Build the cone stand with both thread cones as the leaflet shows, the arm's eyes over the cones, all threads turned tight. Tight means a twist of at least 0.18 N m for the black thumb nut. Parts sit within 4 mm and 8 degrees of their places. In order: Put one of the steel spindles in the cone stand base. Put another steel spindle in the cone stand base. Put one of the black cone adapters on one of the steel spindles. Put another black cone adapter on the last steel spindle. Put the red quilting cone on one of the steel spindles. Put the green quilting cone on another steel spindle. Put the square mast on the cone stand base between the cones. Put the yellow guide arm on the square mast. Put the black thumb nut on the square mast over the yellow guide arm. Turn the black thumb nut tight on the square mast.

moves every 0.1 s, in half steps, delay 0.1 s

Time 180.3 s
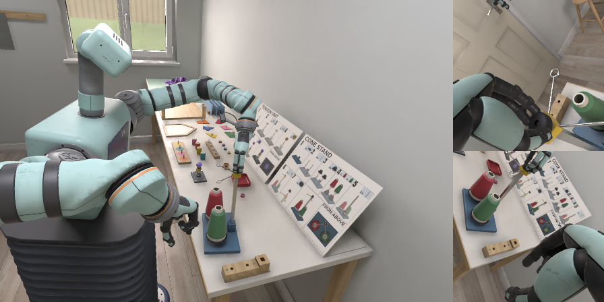C527 R484596346500600500567500574018t513518604i513561605m505537562e401550303 L516604430501600499505501600017t517476604i520444606m504447605e482565515

Lt500501500i499498500m500498500
Lt500501500i499498500m500498500
Lt500502500i500498500m500498500
Lt500504500i500496500m500496500
Li500497500
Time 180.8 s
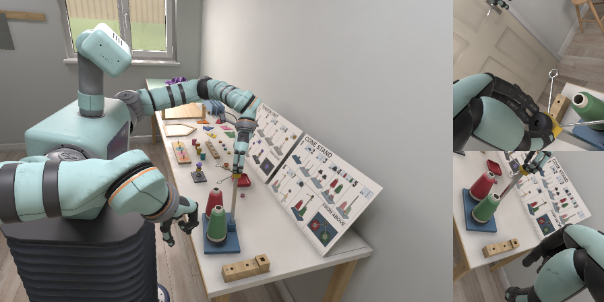C527 R484596346500600500567500574018t513518604i513561605m505537562e402550303 L516604430501600500505500600024t518479604i520441606m504444605e482565515

Lt498502500i500499500
Lt497501500m501498500
Lt496500500
Lm501499500
Lt498500500
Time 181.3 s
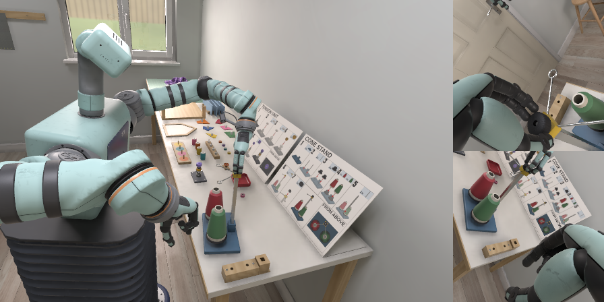C527 R484596346500600500567500574018t513518604i513561605m505537562e402550303 L516604430501600500505500600029t514481604i520439606m505440605e483565515

hold
hold
L496498501500488500500t499501500m500499500
L496498501500474500500
L498498502500448500500
L496498503500422500500e473432509
